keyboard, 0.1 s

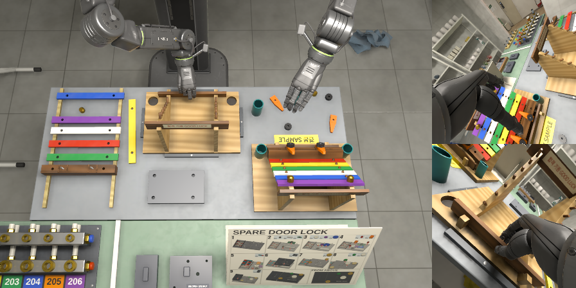R -80 1195 623, 4 99 -10, 11 -11 -99, 10, tips 13 28 105, 16 52 106, 3 50 106, -8 33 56, -18 33 50. L 226 913 475, 0 99 -10, 56 8 82, 81, tips 13 10 103, 18 -89 104, 3 -90 105, -11 -90 102, -24 -88 86. Base. Camera 1246, 0 94 34, 100 0 0

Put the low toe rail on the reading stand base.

R> a1 r8 w1 z17 thumb 0 -5 0 index 1 5 0 middle 0 5 0
